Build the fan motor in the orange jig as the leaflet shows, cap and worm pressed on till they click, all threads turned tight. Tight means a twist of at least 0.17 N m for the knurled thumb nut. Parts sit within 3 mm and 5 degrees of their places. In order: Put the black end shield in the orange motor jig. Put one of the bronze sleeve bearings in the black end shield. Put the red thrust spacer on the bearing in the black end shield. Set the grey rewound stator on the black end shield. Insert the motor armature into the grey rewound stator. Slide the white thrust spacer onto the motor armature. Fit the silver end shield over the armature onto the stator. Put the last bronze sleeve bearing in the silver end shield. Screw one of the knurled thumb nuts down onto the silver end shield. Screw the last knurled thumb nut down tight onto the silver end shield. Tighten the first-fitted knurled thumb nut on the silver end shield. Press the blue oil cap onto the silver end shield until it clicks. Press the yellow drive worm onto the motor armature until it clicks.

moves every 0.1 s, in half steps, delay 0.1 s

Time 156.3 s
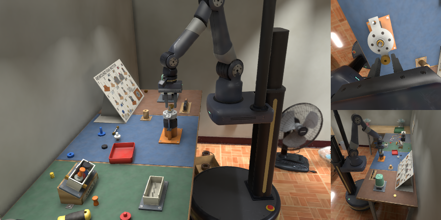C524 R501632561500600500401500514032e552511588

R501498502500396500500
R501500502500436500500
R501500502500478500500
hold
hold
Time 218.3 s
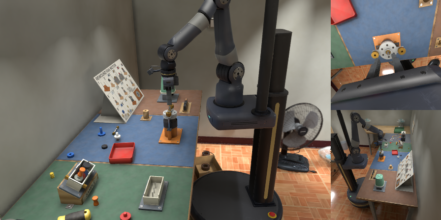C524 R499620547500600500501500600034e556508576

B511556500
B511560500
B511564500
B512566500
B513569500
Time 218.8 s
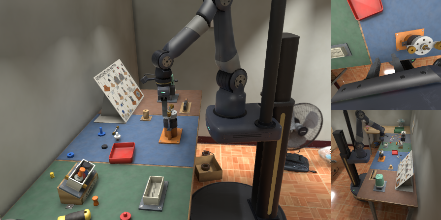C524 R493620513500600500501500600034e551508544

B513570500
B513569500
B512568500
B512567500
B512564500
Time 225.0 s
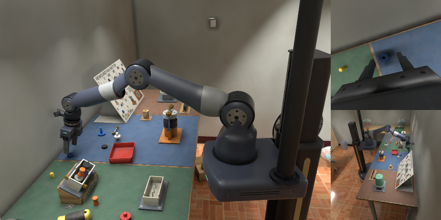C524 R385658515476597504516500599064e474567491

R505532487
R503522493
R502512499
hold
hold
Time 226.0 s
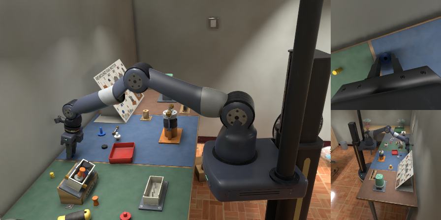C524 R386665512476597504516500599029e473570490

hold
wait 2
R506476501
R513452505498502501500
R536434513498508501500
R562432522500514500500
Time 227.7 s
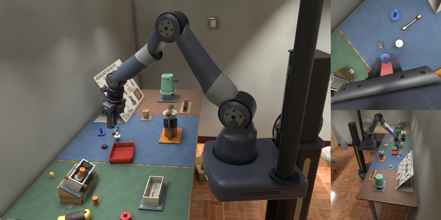C524 R432638528478597511547501588029e506526493

R597472534502520499500
R597472534500518500500
R599470533499518498500
R599470533500520497500
R596472532502520499500
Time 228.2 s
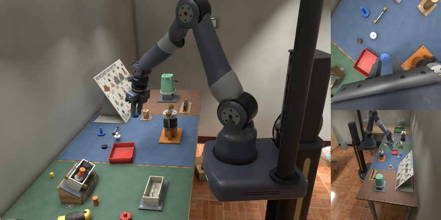C524 R462629539481597515564501577029e524516492

R597472534500518500500
R597470534499518498500
R596470532500520497500
R590474530502518499500
R574480526500512500500
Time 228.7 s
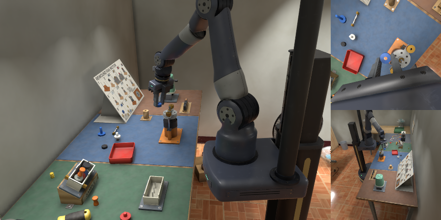C524 R489622548484597518577500564029e540510488

R549496517500508500500
R524510510
R508510504
hold
hold
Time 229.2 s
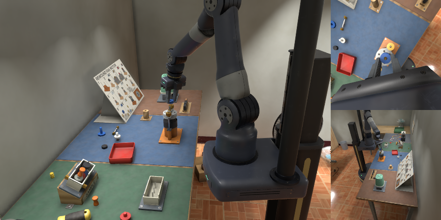C524 R500621552485597519581500559029e544508487

hold
hold
hold
R497500500
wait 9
R499504496
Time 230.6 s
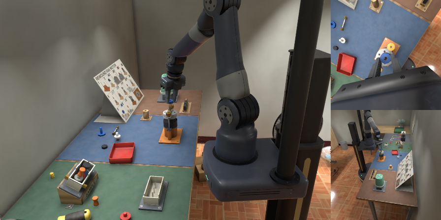C524 R500621552485597520581500559029e544509487

R498506494
R497506492
R499506491
R499506491
R497504492
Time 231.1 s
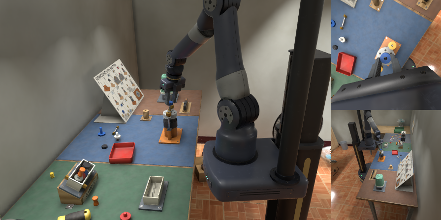C524 R499622550485597520581500559029e544509487

R498504494
R498506494
R498508497
R500510500
R500510500
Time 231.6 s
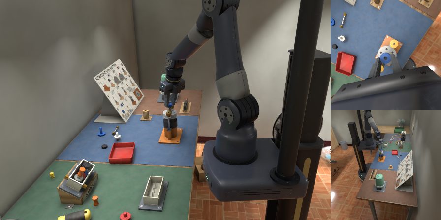C524 R499624549485597520581500559029e543509487

R502510499
R500510500
R500510500
R500510500
R502510499
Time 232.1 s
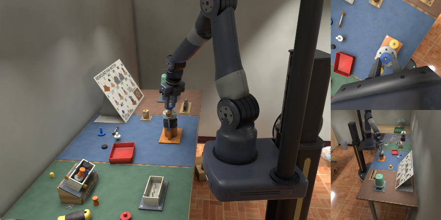C524 R499627549485597520581500559029e542509489

R502510499
R500510500
R500510500
R500510500
R500498500
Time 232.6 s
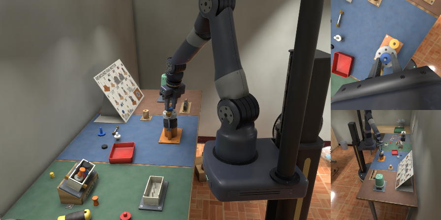C524 R499630549485597519581500559029e541510491

hold
R500496500
hold
hold
hold
R500500500500508500500
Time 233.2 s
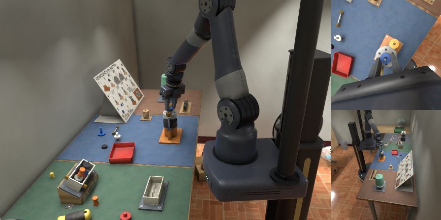C524 R499629549485597520581500559029e541510490

R500502500500522500500
R500504500500534500500
R500504500500536500500
R498504501
R498504501500490500500
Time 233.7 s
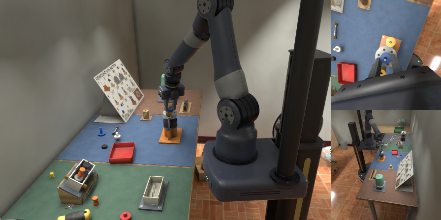C524 R499630549491597522592500538029e539510491

R500506500500470500500
R501506502500464500500
R500506500500470500500
R500506500500484500500
hold
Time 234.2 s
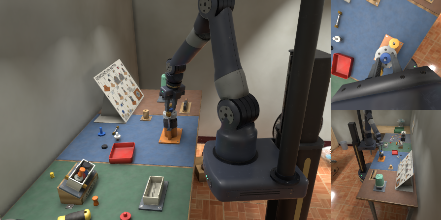C524 R499630549486597520581500558029e540510491

hold
R500510500
R500514500
R498518501
R498522501
R498524501
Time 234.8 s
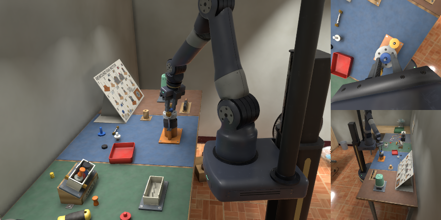C524 R499631549485597520581500559029e540510491

R498524501
hold
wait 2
R500510500
R500500500
R500498500
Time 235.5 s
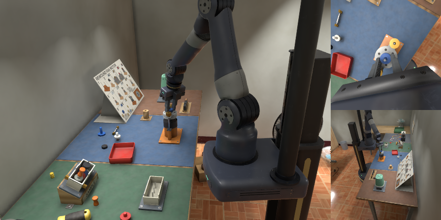C524 R499631549485597520581500559029e540510492

hold
hold
hold
R498500501500500500510
R498500501500500500509
hold
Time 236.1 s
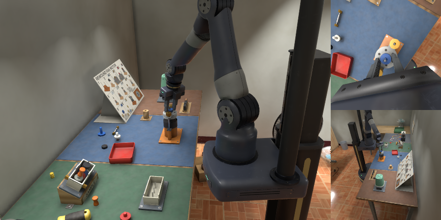C524 R499631549485597520581500559039e540510492

R502500499
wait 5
R502500499
hold
hold
hold
R498478497500500500510
R493456493
R472446481500496500500
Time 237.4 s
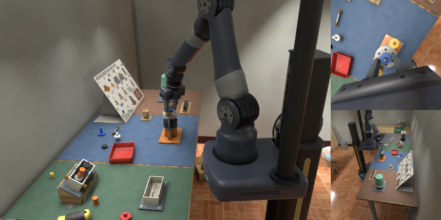C524 R499630549486597519581500559039e540510490

R448452468500492500500
R427470456500488500500
R417492448500484500500
R412510445500484500500
R412520445498484501500
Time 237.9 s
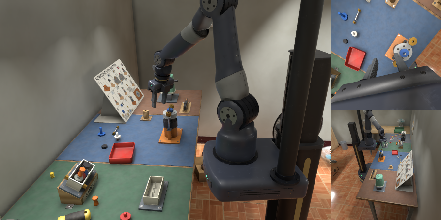C524 R484620539484597519576500566048e540509484

R410524446498482501500
R412526445498482501500
R413526446498482501500
R413524446500482500500
R412526445501484502500
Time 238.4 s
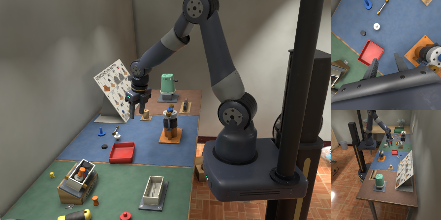C524 R462626526482597516565500576048e525513485

R413526446500484503500
R413524446498482501500
R413524446498482501500
R415526445500484500500
R415524445500484500500
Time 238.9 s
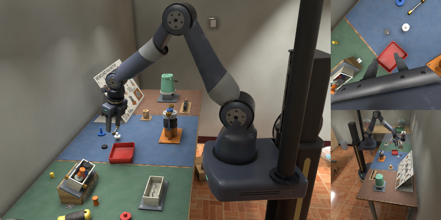C524 R435633510480597512551500586048e508521483

R413524446500482503500
R416524447500482503500
R416524447498484501500
R415524445500484500500
R415524445501482502500
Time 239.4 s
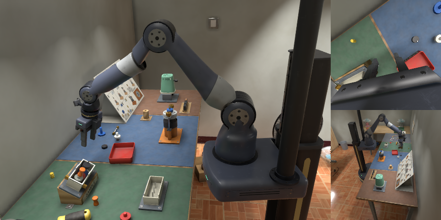C524 R411641495478597509537500593048e492534478

R415524445500482503500
R416522447498484501500
R417524448498484501500
R424530451501486502500
R438536461501490502500
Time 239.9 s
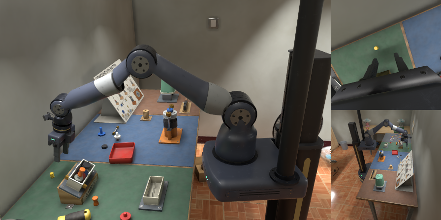C524 R389647481477597505523500597048e477554472

R461534476500494503500
R485526493
R497512500
R500502500
hold
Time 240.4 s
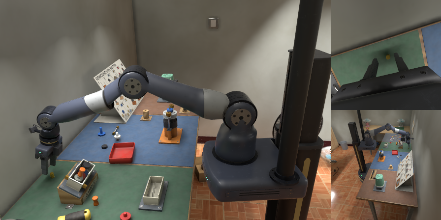C524 R378656474476597504516500599048e471568469

hold
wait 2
R502496503
hold
hold
R503498500
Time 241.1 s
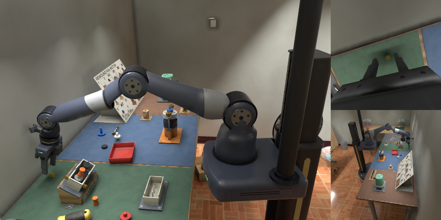C524 R378656474476597504516500599048e471567469

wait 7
R508520504500500500486
R513542505
R511544505
R504532502
R503516500
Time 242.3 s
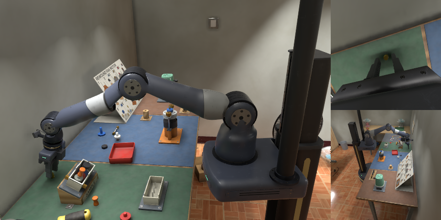C524 R379663475476597504516500599034e470569470

hold
hold
R501498502500500500466
hold
hold
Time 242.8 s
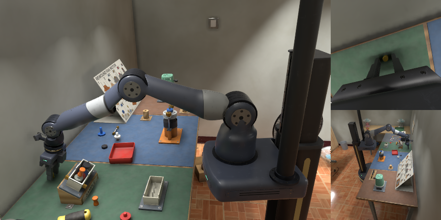C524 R379665475476597504516500599033e470570470

hold
hold
hold
hold
hold
R507476503
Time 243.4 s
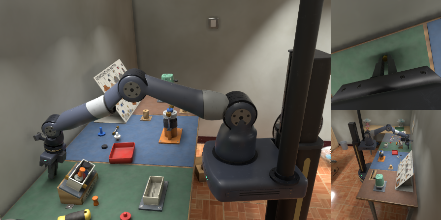C524 R379665475476597504516500599013e470570470

R516450508500502500500
R538432522500508500500
R561432538499512498500
R577442551500516500500
R588456555500518500500
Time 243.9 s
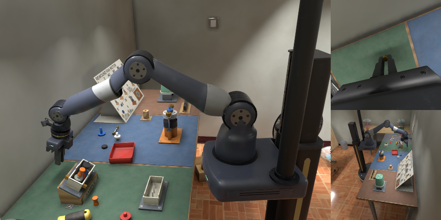C524 R389651481476597505523500597013e476555472

R591466556499518498500
R592470558499518498500
R592474558502516499500
R593474559502516499500
R593472559500518500500
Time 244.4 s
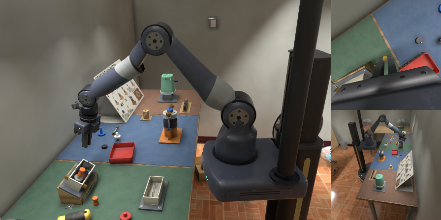C524 R414642496477597509539500592013e491534478

R592472558499518498500
R594472556500518497500
R593472559502518499500
R593472559500518500500
R595472558500518500500
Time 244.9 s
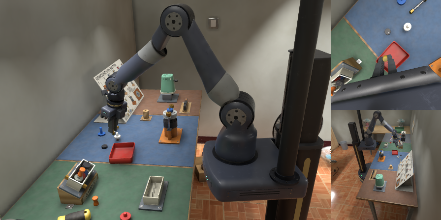C524 R439635512479597513554500584013e508521483

R593472559502518499500
R592474558500518497500
R592474558499518498500
R592472558500516500500
R592472558502518499500
